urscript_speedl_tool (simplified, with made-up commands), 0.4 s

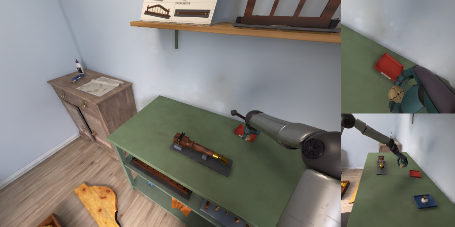R 445 600 535, 0 100 -1, 73 1 68, 35, tips 15 20 124, 23 70 125, 6 72 125, -10 43 56, -22 42 51. Base. Camera 705, 0 63 78, 100 0 0

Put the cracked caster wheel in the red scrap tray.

speedl(in_tool([0.057, 0.212, 0.063, -0.01, -0.01, -0.16]), a=5)
rq_move(201)
set_thumb([0.000, 0.000, 0.000])
set_index([0.000, 0.000, 0.000])
set_middle([0.000, 0.000, 0.000])
set_ring([0.000, 0.000, 0.000])
set_little([0.000, 0.000, 0.000])
set_base([0.000, 0.000, 0.000])
